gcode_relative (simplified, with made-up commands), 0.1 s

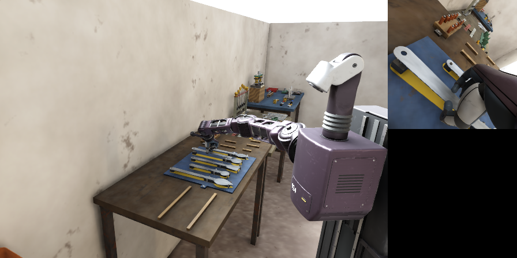R 279 -732 857, -1 3 -100, -52 -85 -2, 9, tips 15 23 91, 15 53 92, 6 37 56, -8 35 50, -18 34 45. Base. Camera 474 619 1462, -7 -94 -32, -100 7 1

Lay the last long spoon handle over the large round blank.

G91 G1 X-1.0 Y0.5 Z-1.0 A0.2 B0.5 C0.5 S0.0
